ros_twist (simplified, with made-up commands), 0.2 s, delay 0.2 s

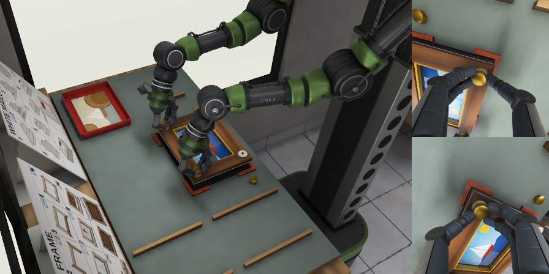R 616 -177 957, -14 -6 -99, -84 -52 15, 14, tips 0 -16 144, 12 19 146, -12 11 145. L 620 36 958, -14 -2 -99, 98 14 -14, 15, tips 0 16 145, 12 -14 146, -12 -17 147. Base. Camera 1027 716 1886, -38 -60 -71, -87 49 5

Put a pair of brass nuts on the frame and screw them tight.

right_twist: {linear: {x: 0.013, y: -0.009, z: 0.007}, angular: {x: -0.04, y: -0.07, z: -0.04}}
right_gripper: {position: 0.013}
right_thumb: {thumb_x: 0.000, thumb_y: -0.051, thumb_z: 0.016}
right_index: {index_x: 0.000, index_y: 0.050, index_z: 0.017}
right_middle: {middle_x: 0.000, middle_y: 0.008, middle_z: 0.002}
left_twist: {linear: {x: 0.000, y: 0.002, z: 0.002}, angular: {x: 0.00, y: 0.00, z: 0.00}}
left_gripper: {position: 0.013}
left_thumb: {thumb_x: 0.000, thumb_y: 0.043, thumb_z: 0.015}
left_index: {index_x: 0.000, index_y: -0.035, index_z: 0.013}
left_middle: {middle_x: 0.000, middle_y: -0.052, middle_z: 0.017}
cmd_vel: {linear: {x: 0.000, y: 0.000}, angular: {z: 0.00}}
